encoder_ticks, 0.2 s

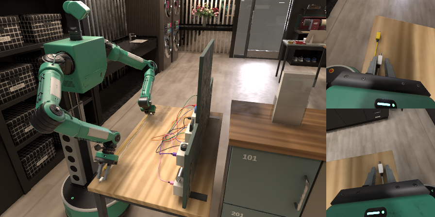R joints 69 54 -122 109 -136 90 -14, 401 -437 838, -1 -64 -77, -100 1 1, 28. L joints 55 40 -104 108 43 -107 171, 404 299 838, 0 65 -76, 100 0 1, 23. Torso joints 779. Base. Camera 955 -1148 1649, -27 85 -45, 96 29 -1
2830,2666,666,3293,501,3068,1884,28,2671,2503,869,3279,2536,825,3991,23,779,0,0,2048

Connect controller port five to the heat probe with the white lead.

2829,2665,666,3294,500,3070,1887,28,2670,2504,868,3278,2532,831,3992,23,779,0,0,2048
